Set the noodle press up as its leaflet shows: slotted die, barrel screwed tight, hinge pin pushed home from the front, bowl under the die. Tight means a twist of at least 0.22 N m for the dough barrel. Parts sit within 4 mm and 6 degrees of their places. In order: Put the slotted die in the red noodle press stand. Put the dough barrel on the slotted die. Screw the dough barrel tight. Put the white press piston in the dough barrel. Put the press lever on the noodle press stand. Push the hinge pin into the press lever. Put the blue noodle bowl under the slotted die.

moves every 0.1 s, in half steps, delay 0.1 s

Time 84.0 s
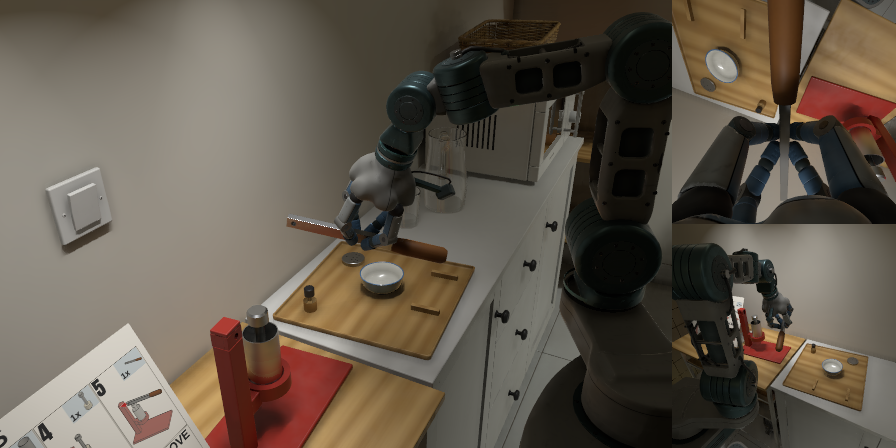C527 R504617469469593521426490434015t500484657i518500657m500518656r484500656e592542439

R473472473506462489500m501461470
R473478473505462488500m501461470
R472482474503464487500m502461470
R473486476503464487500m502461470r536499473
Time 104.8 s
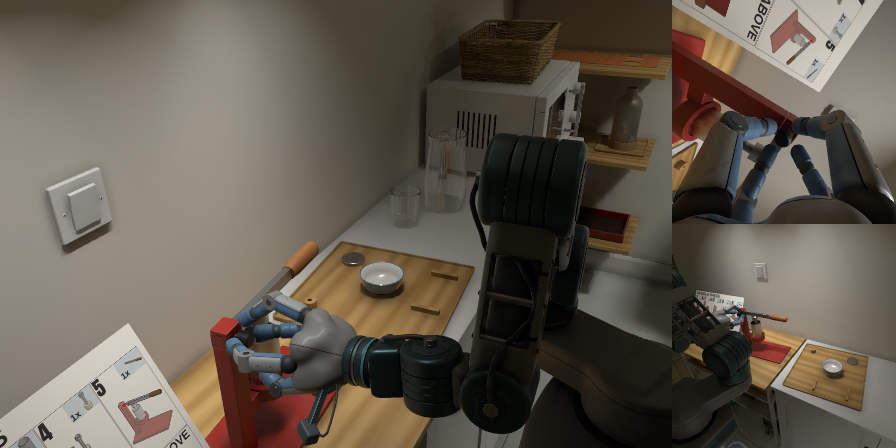C527 R467624410414516548499404530033t500474657i527500657m500526657r474500657e547561387

R522502489
R512500495
hold
R500500500i499500500
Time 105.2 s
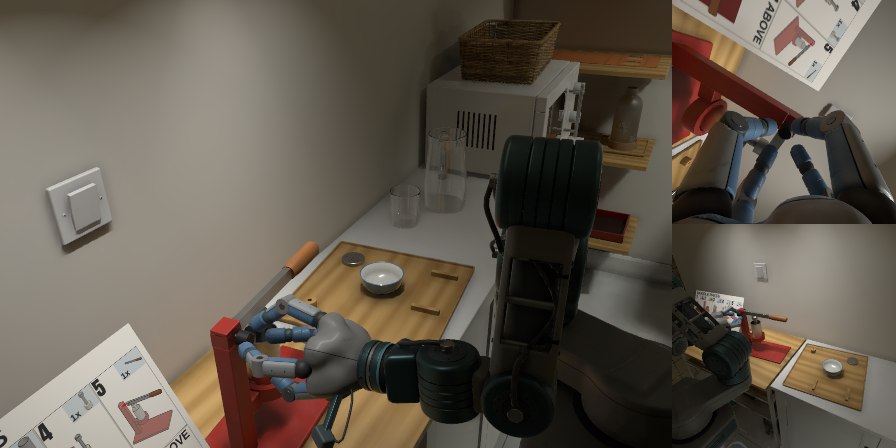C527 R470625408414516548499404530033t500474657i527500657m500526657r474500657e550561386

Rt500505500i495500500m500495500r505500500
Rt500511500i489500500m500489500r511500500
Rt500511500i489500500m500489500r511500500
Rt500501499i498500499m500498499r502500499
Rt500505498i492500497m500492497r508500497
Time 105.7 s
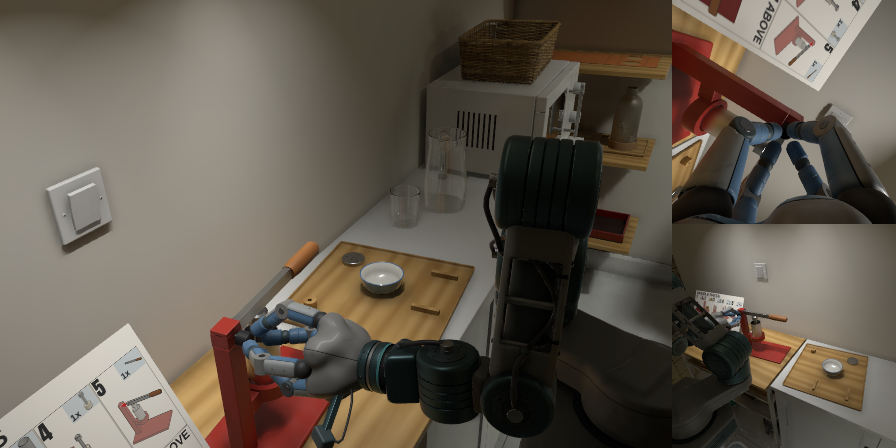C527 R470625408414516548499404530013t500484657i517500657m500517657r483500657e550561386

Rt500501499i498500499m500498499r502500499
Rt500507498i491500497m500491497r509500497
Rt500509496i487500494m500487494r513500494
Rt500510495i486500492m500486492r514500492
